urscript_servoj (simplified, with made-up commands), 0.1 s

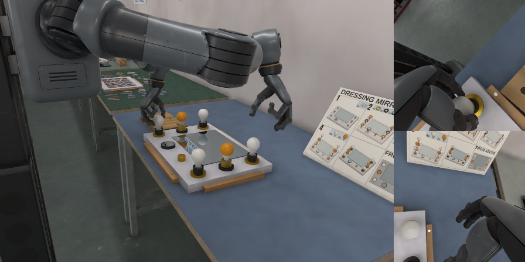R joints 60 56 -61 101 66 -95 95, 587 -188 215, -35 21 -91, 67 -63 -40, 68, tips 16 5 124, 27 89 125, 6 89 124, -13 40 66. L joints 58 85 -86 133 85 -67 -129, 391 259 103, 39 -13 -91, 91 -7 41, 37, tips 28 -19 123, 26 -72 125, 6 -73 125, -14 -43 57. Torso joints 739. Base. Camera 20 -869 507, 41 84 -36, 90 -44 1
right: servoj([1.0498, 0.9717, -1.0641, 1.7587, 1.1541, -1.6511, 1.6625])
right: rq_move(76)
right: set_thumb([0.016, 0.005, 0.124])
right: set_index([0.027, 0.089, 0.125])
right: set_middle([0.006, 0.089, 0.124])
right: set_ring([-0.013, 0.040, 0.066])
left: servoj([1.0049, 1.4858, -1.5078, 2.3177, 1.4830, -1.1693, -2.2515])
left: rq_move(157)
left: set_thumb([0.028, -0.019, 0.123])
left: set_index([0.026, -0.072, 0.125])
left: set_middle([0.006, -0.073, 0.125])
left: set_ring([-0.014, -0.043, 0.057])
set_torso([0.739])
set_base([0.000, 0.000, 0.0000])

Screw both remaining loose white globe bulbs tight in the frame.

right: servoj([1.0505, 0.9699, -1.0644, 1.7582, 1.1538, -1.6519, 1.6636])
right: set_middle([0.006, 0.089, 0.125])
right: set_ring([-0.013, 0.040, 0.067])
left: servoj([1.0062, 1.4831, -1.5069, 2.3189, 1.4832, -1.1740, -2.2501])
left: rq_move(114)
left: set_thumb([0.022, -0.009, 0.124])
left: set_index([0.027, -0.083, 0.125])
left: set_middle([0.006, -0.083, 0.125])
left: set_ring([-0.014, -0.042, 0.060])
set_base([0.000, 0.000, -0.0003])
